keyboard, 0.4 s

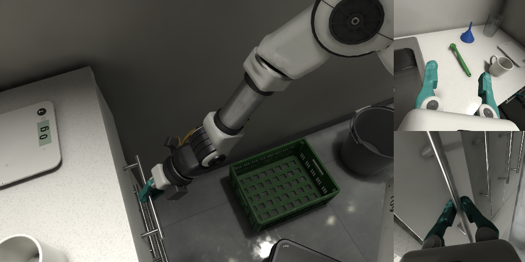R -136 606 214, -71 65 -27, 61 76 23, 4. L -137 258 -210, -90 41 16, 22 11 97, 72. Camera 1408, -4 85 53, 100 5 0

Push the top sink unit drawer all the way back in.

R> a32 s12 x3 L> a1
